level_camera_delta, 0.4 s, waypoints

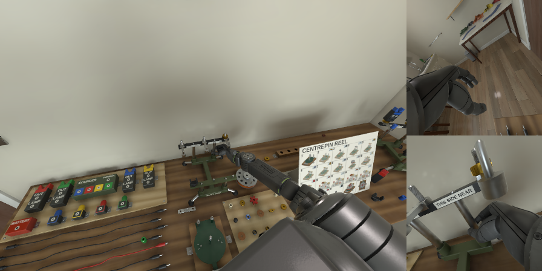R 54 627 540, -91 41 10, 11 0 99, 0, tips 13 34 103, 13 49 105, 6 37 53, -8 34 48, -18 35 43. L -800 432 -71, 0 100 -1, 82 0 57, 44, tips 12 -11 105, 20 -67 105, 6 -68 105, -8 -34 55, -18 -33 50. Base. Head -30 43. Camera 1541, 0 68 73, 100 0 0

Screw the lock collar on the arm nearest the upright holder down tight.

R504500498500500500500t500499500i500501500m500500500r500500500l500500500 L500500500500500500501t500500500i500500500m500500500r500500500l500500500 B500500500 E500500
